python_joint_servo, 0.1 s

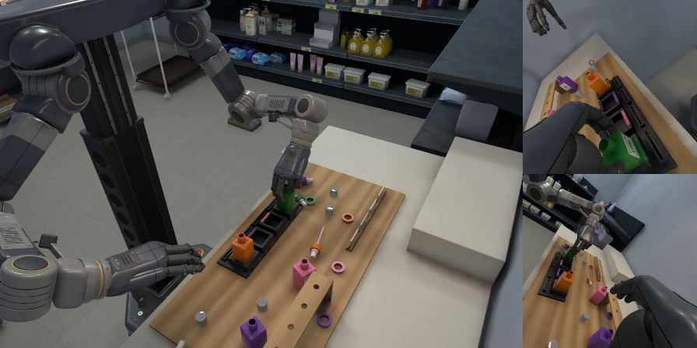R joints 75 64 -68 71 114 -89 -78, 468 -346 230, 12 32 -94, 32 88 34, 96, tips 15 -12 123, 21 106 124, 4 106 125, -13 107 122, -28 104 102. L joints 31 30 -42 85 57 -95 -68, 451 99 95, 0 -2 -100, -2 100 -2, 35, tips 14 -21 124, 24 -71 126, 6 -72 125, -10 -43 56, -22 -42 51. Torso joints 683. Base. Camera 863 -586 803, -45 63 -63, 83 55 -5
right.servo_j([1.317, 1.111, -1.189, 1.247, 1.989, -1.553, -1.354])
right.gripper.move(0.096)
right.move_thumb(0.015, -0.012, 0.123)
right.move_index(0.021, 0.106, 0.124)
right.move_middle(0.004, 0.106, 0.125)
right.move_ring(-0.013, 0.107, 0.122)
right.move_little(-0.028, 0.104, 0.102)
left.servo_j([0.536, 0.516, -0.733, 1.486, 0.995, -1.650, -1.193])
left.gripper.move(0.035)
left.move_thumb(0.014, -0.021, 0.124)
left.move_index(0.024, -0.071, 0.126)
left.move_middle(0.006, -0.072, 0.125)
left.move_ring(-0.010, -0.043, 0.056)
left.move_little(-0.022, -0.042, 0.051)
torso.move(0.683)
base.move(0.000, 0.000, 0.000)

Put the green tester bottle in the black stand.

right.servo_j([1.317, 1.111, -1.189, 1.245, 1.989, -1.553, -1.354])
left.servo_j([0.535, 0.508, -0.736, 1.474, 0.988, -1.637, -1.207])
left.gripper.move(0.020)
left.move_thumb(0.016, -0.038, 0.121)
left.move_index(0.023, -0.063, 0.123)
left.move_middle(0.006, -0.063, 0.123)
